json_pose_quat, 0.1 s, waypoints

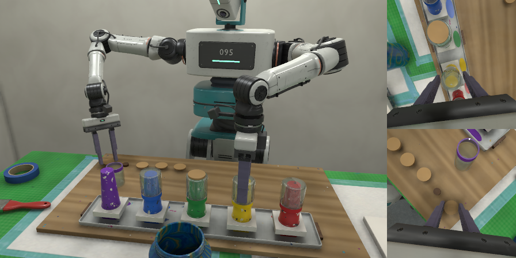R 338 -409 38, 18 19 -97, 71 -71 0, 45. L 576 117 141, 0 0 -100, -100 0 0, 72. Base. Camera 1232 147 562, -90 -22 -37, -24 97 0
{"right": {"position": [0.338, -0.409, 0.038], "rotation": [0.052, -0.916, -0.380, -0.119], "gripper": 0.045}, "left": {"position": [0.576, 0.117, 0.141], "rotation": [0.000, -0.707, 0.707, 0.001], "gripper": 0.072}, "base": [0.000, 0.000, 0.000]}

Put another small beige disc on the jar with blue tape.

{"right": {"position": [0.338, -0.409, 0.041], "rotation": [0.054, -0.916, -0.379, -0.122], "gripper": 0.041}, "left": {"position": [0.576, 0.117, 0.148], "rotation": [-0.003, -0.707, 0.708, -0.003]}}
